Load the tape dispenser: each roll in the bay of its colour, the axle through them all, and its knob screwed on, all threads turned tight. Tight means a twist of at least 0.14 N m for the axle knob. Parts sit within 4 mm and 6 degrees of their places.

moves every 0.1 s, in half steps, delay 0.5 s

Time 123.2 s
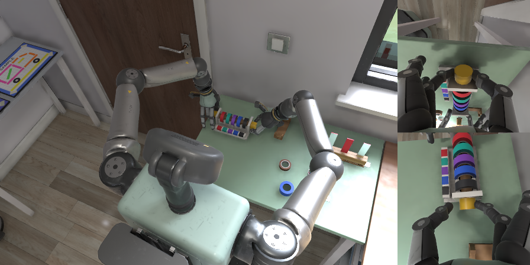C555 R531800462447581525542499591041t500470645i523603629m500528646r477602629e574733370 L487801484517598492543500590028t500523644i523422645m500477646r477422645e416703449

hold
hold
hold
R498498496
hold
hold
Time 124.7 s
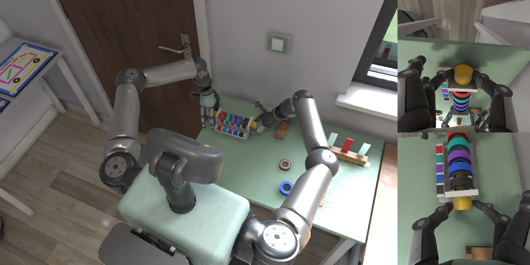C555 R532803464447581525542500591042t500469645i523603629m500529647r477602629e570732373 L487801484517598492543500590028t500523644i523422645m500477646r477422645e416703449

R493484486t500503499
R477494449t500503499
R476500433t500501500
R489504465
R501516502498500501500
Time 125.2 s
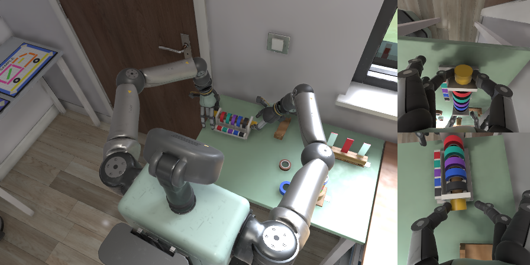C555 R533798467446581525542500591045t500467645i523603629m500529647r477602629e567728376 L486801484517598492543500590028t500523644i523422645m500477646r477422645e416703449

R505528513
R505534509m500498500
R502534499 Lt500469485m500547471
R499534494
R506524511m500497500
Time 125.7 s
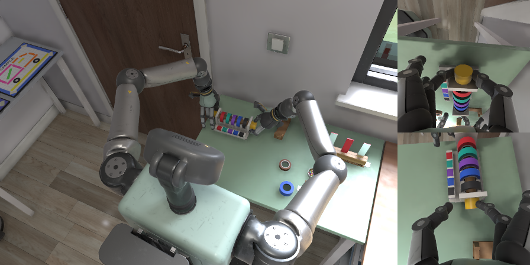C555 R530797459447581525542499591044t500469645i523603629m500531647r477602629e576734368 L486801484517598492543500590028t500523644i523422645m500477646r477422645e416703449

R513504529m500497500
R510482519m500499500
R502470499
R500464496m500501500
R504462503
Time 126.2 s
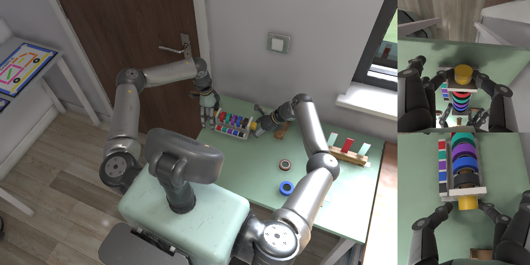C555 R531806461447581524542501591043t500469645i523603629m500530647r477602629e571735371 L486801484517598492543500590028t500523644i523422645m500477646r477422645e416703449

R508466511t500502499
R507476512t500503499
R493486486
R479496452
R478500437t500501500
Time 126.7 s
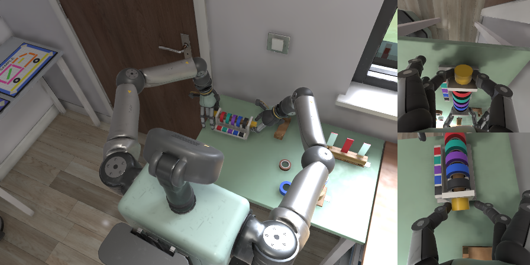C555 R533801465447581524542500591043t500468645i523603629m500528647r477602629e568731375 L486801484517598492543500590028t500523644i523422645m500477646r477422645e416703449

R485502458t500499500e532520470
R497512495t500499500e497496504
R504524512m500497499e478492518
R507532512m500497499
R506530508m500500501
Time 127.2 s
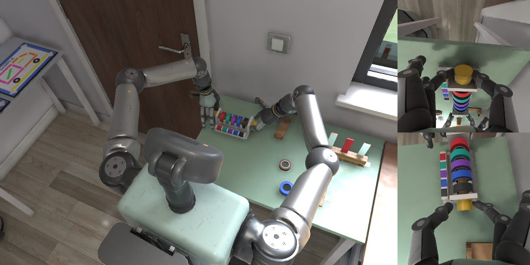C555 R531797462447581524542500591042t500470645i523603629m500529647r477602629e571731373 L486801484517598492543500590028t500523644i523422645m500477646r477422645e416703449

R507520510
R505502506
R501496502
Rm500501500
Rm500501500
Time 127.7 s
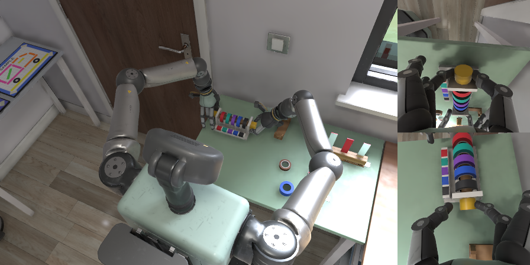C555 R531801462447581525542500591043t500469645i523603629m500529646r477602629e573733370 L486801484517598492543500590028t500523644i523422645m500477646r477422645e416703449

R500498496502500499500
R500498496507500496500
R499498494515500494500
R498500492529500487500e540548447
R498500492544500481500e549568422
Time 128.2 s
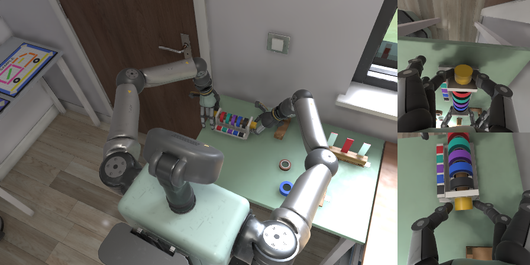C555 R532802463447581524542501591042t500469645i523603629m500529646r477602629e570732373 L486801484517598492543500590028t500523644i523422645m500477646r477422645e416703449

R500498491558500476500
R497498490568500471500
R494500489572500469500
R496502488568500471500
R500502491555500476500t500503500m500497500
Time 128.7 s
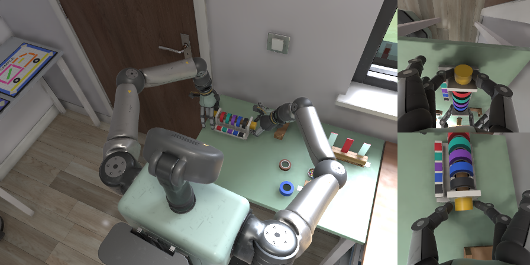C555 R531803463453580538541482589042t500469645i523603629m500529646r477602629e576738366 L486801484517598492543500590028t500523644i523422645m500477646r477422645e416703449

R501502493537502485500t500504500m500495500e498528462
R498502496520502492500t500504500
Rt500504500m500495500
R498498501495498503500t500504500m500496500
R498496501481498510500t500499500m500499500
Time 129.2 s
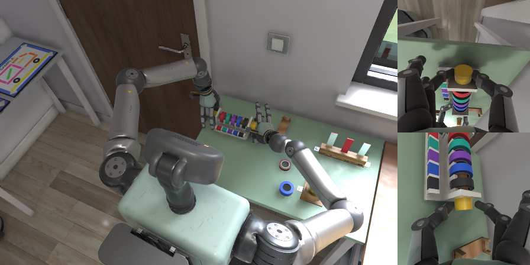C555 R531803462471554579528426561042t500469645i523603629m500529646r477602629e587756339 L486801484517598492543500590028t500523644i523422645m500477646r477422645e416703449

R499494503464500517500t500506498i500497502m500490497r500498502
R501494506447500523500t500513496i500494505m500480493r500496504
R504496507434498530500t500520493i500494505m500472488r500494505
R505498504425498533500i500494505r500494505e462426617
R504500503428500531500t500520493i500494505m500473489r500494505e451416618
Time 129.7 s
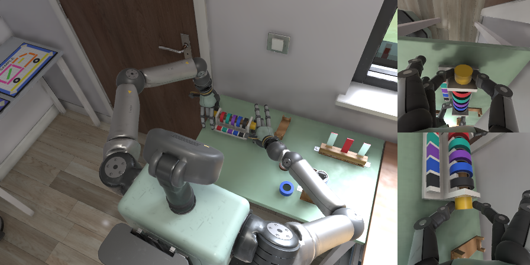C555 R531803462473548583525420554033t500474645i523603629m500524647r477602629e587759334 L486801484517598492543500590028t500523644i523422645m500477646r477422645e416703449

R503502501441500524500i500493505m500474490r500494505e445416606
R502504499449500520500i500493504r500493505e432418599
R501504497456500516500i500493504
R500504496468500512500i500493504m500475491e411446576
R502502495474500511500t500521492i500493504m500476492r500496502e395450571
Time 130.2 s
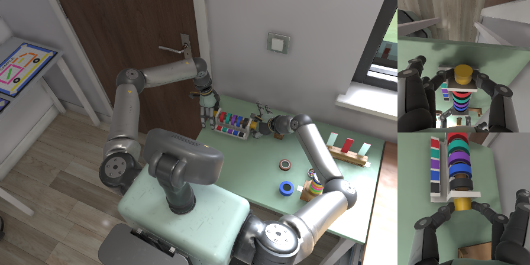C555 R532802463457576549539467586028t500475644i523596635m500520645r477596634e583747354 L486801484517598492543500590028t500523644i523422645m500477646r477422645e417703449

R504496495i500493504r500496502
Ri500494503m500477493r500496502
Rt500521492m500478493r500495502
hold
Rt500519493m500481494r500497502 Lt500473488m500541477
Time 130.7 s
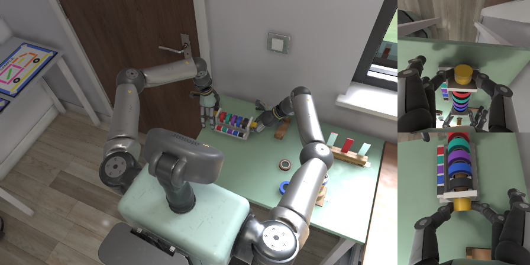C555 R531803464443580519541508591027t500474645i523585641m500519643r477589640e566728376 L487801484517598492543500590028t500523644i523422645m500477646r477422645e416703449

Rt500508498m500492498r500501500 Lt500488496m500519493
Rt500499500i500501500m500499500r500503499 Lt500501500m500501500
Rm500501500 Lm500499500
hold
Rt500500499 Lt500500499
R498498492498500501500t500498500m500501500 Lt500501500m500499500
Rm500501500
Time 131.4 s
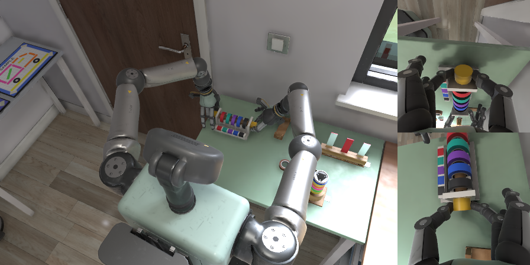C555 R532802464442580516541512590028t500473645i523579645m500518644r477582644e558724382 L487801484517598492543500590029t500523644i523422645m500477646r477422645e416703449

Rt500499500 Lt500501500
R504488491t500496500i500504498m500505501r500503498 L497486499t500505500i500495498m500496500r500495498
R511472487t500494499i500512493m500510501r500510493e521486493 L493470499t500509500i500487493m500492500r500486492
R521450484t500493500i500517489m500512502r500514490e547470482 L488446502t500510501i500486492m500491500r500483491
R530430480i500516489m500510501r500512491e556456477 L482426505i500487491r500484490
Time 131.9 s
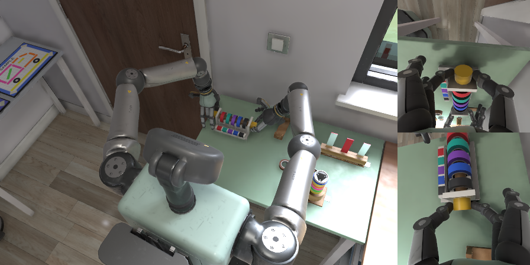C555 R532803464442580515541513590033t500471645i523580645m500521644r477584643e557724383 L486801484517598492543500590034t500526644i523422645m500474646r477422645e416703449

R534420478t500497500i500511491m500506501r500509493e542450480 L477416508i500488491r500489492
R530414480i500507495r500506496e534444482 L472412510i500490492r500493494
R528414481i500504497e523444483 L470414511i500493495
R528418481m500501500r500501499e517442484 L471418509i500496497r500496496
R524434485i500501499e507452492 L477432508e501456488
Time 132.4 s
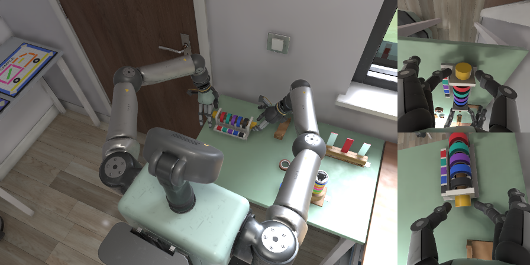C555 R535797463442580515541513590047t500465645i523590639m500529646r477592637e563720380 L485795485517598492543500590048t500533644i523412640m500467646r477410639e414700448

R516454487r500502498 L485452506e506464490
R507478492r500504497 L494476501
Ri500502498 L499490498
Rr500502498
R500498496
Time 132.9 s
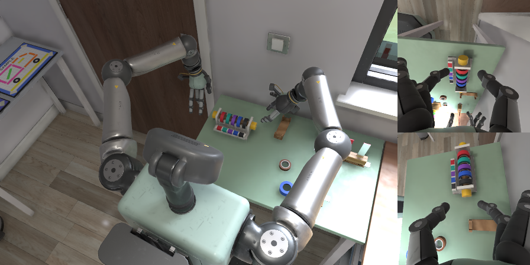C555 R543775459442580515542513590055t500463645i523602629m500535647r477601631e574705373 L477772488517598492543500590055t500537645i523398630m500464646r477401632e408688446

hold
R499498494
hold
hold
hold
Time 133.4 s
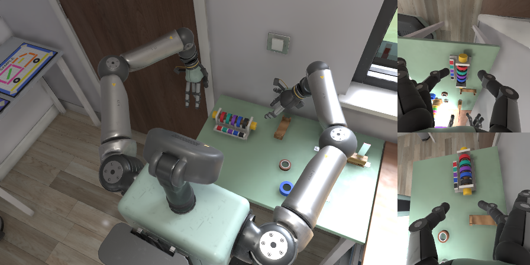C555 R546769458442580515541513590056t500463645i523601631m500536647r477603629e575701372 L475766489517598492543500590055t500537645i523398629m500464646r477401633e408683444

hold
hold
hold
hold
hold
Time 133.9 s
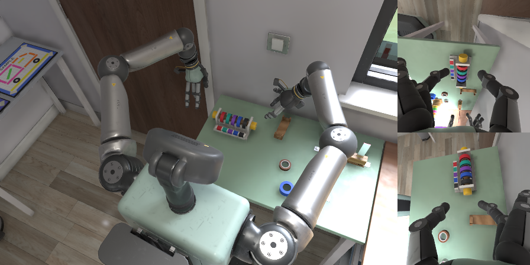C555 R546769458442580515541513590056t500463645i523601631m500536647r477603629e575701372 L475766489517598492543500590055t500537645i523398629m500464646r477401633e408683444

hold
hold
hold
hold
hold
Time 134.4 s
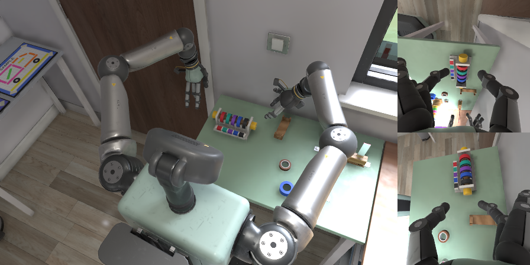C555 R546769458442580515541513590056t500463645i523601631m500536647r477603629e575701372 L475766489517598492543500590055t500537645i523398629m500464646r477401633e408683444

done
